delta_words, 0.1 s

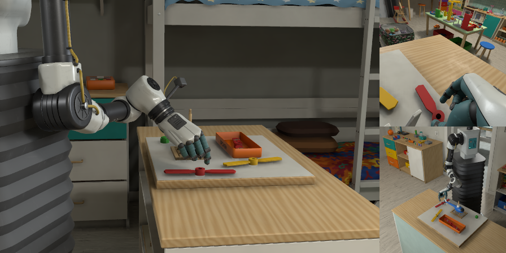R 32 349 1307, 35 89 29, 63 0 -78, 19, tips 15 23 125, 16 71 125, 6 43 74, -10 40 66, -21 39 60. Base. Camera 419, 0 20 98, 100 -2 0

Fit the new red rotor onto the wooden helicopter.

R left 1 down 1 tipaway 0 open 5t500495500i499504500m500500500r500500500l500500500 B500500500
